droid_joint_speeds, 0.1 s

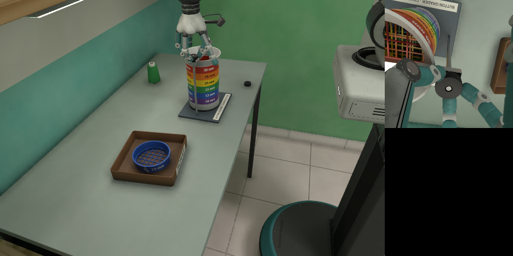R joints 1 29 93 0 58 -45, 633 -10 274, 0 0 -100, 72 70 0, 26, tips 0 -20 146, 100 -33 140, 13 17 146, -12 18 146, -98 -32 141. Torso joints 866. Camera 317 868 671, 29 -74 -61, -95 -32 -6

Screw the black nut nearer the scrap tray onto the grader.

[0.00, 0.00, 0.00, -0.01, 0.00, 1.99, 0.93, 0.000, 0.000, 0.000, 0.000, 0.000, 0.000, 0.000, 0.000, 0.000, 0.000, 0.000, 0.000, 0.015, 0.002, 0.011, 0.000]
